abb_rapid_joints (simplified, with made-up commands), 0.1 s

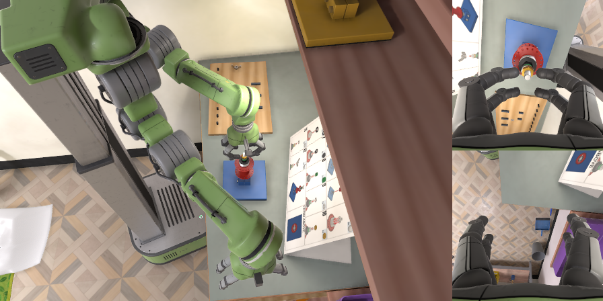R joints 75 -8 92 32 112 157 48, 192 -622 262, 0 0 -100, 98 -18 0, 126, tips 18 -74 147, 18 74 147, -18 74 147, -18 -74 147. L joints -62 16 76 1 37 -114 85, 328 -263 170, 0 0 -100, -97 24 0, 24, tips 19 20 131, 18 -20 131, -18 -20 130, -18 20 130. Torso joints 776. Base. Camera 110 -768 1062, 16 51 -85, 92 -38 -5
T_ROB_R: MoveAbsJ [75.3,-8.2,92.1,32.1,112.1,156.9,47.5], v10, fine, tool0;
T_ROB_R: g_MoveTo 126.1;
T_ROB_R: Set_thumb [18.4,-73.8,146.7];
T_ROB_R: Set_index [18.4,73.7,146.7];
T_ROB_R: Set_middle [-18.4,73.7,146.7];
T_ROB_R: Set_ring [-18.4,-73.7,146.7];
T_ROB_L: MoveAbsJ [-61.7,15.9,75.9,1.2,37.3,-113.5,85.4], v10, fine, tool0;
T_ROB_L: g_MoveTo 24.1;
T_ROB_L: Set_thumb [18.8,19.8,130.7];
T_ROB_L: Set_index [18.4,-20.3,130.7];
T_ROB_L: Set_middle [-18.4,-19.6,130.3];
T_ROB_L: Set_ring [-18.4,19.9,130.3];
Set_torso [776.4];
Set_base [0.0,0.0,0.0];

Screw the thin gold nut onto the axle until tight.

T_ROB_L: MoveAbsJ [-62.4,14.8,77.4,0.8,37.4,-113.6,113.2], v60, fine, tool0;
T_ROB_L: g_MoveTo 22.9;
T_ROB_L: Set_thumb [18.8,18.2,130.7];
T_ROB_L: Set_index [18.4,-18.7,130.6];
T_ROB_L: Set_middle [-18.4,-19.4,130.4];
T_ROB_L: Set_ring [-18.4,18.9,130.3];
Set_base [0.1,0.0,0.0];
